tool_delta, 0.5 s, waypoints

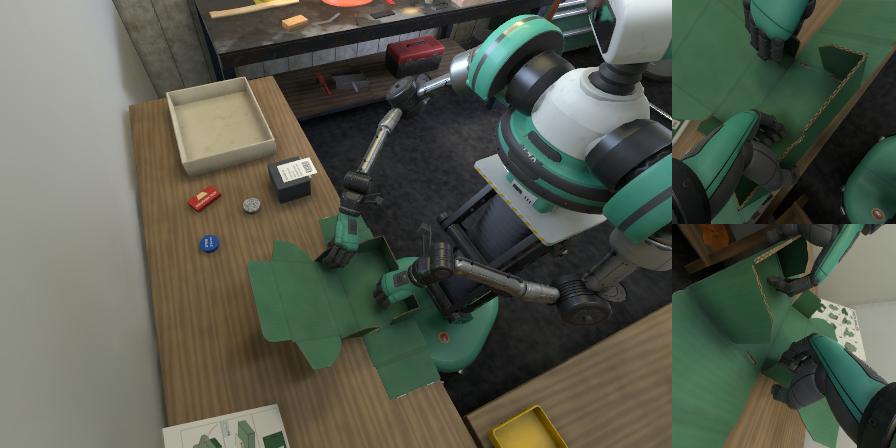R 10 822 448, -57 80 -20, 32 -1 -95, 28, tips 15 25 124, 21 68 125, 4 69 125, -12 69 122, -28 71 109. L 188 843 350, 22 97 2, 97 -22 4, 50, tips 15 -14 124, 21 -79 125, 4 -79 125, -13 -80 121, -27 -82 109. Base. Camera 867, 2 83 56, 100 -3 0

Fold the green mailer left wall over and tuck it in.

R500500502500500500491t500505500i500496500m500495500r500494500l500495500 L499503518493499500502t500499500i500492502m500500500r500500500l500501500 B500500500
